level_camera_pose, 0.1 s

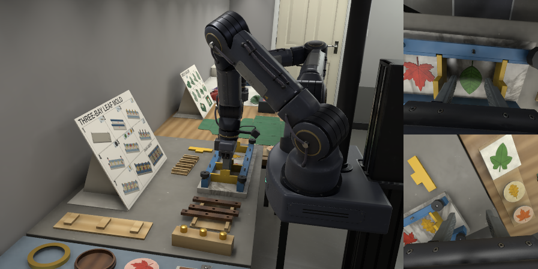R 159 438 1588, 0 100 1, 57 -1 82, 57. L 103 530 1224, 0 100 0, -21 0 -98, 52. Base. Camera 570, 1 31 95, 100 -3 0
R540610647500600501557499582057 L526633556500600500479500402052 B500500500

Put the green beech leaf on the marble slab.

R540609647 L526622556500600500479500402048
